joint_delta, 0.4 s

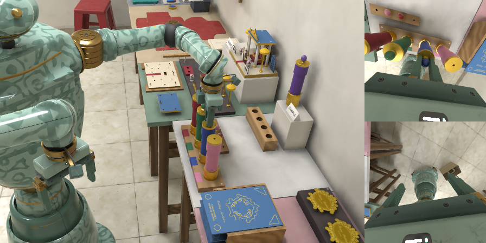R joints 122 29 -100 107 -102 103 -137, 433 -97 284, 0 0 -100, 0 -100 0, 110. L joints 90 76 -77 105 128 -117 -61, 442 425 205, 2 1 -100, 78 -63 1, 19. Torso joints 314. Base. Camera 991 -367 941, -51 60 -61, 75 66 4

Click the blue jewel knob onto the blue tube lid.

R501500500500500501500500 L503500500500505494503490 B500500500
